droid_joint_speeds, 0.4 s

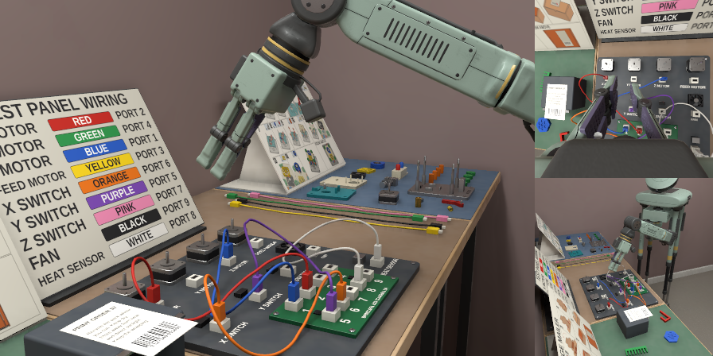R joints -39 103 69 63 -90 -83 14, 944 27 1051, 49 -21 -85, -60 -78 -16, 20. Torso joints 599. Base. Camera 1065 800 1199, -23 -95 -22, -97 23 0

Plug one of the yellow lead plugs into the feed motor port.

[0.17, -0.01, 0.05, 0.42, 0.03, 0.02, 0.68, 0.83, 0.001, 0.000, 0.000, 0.000]
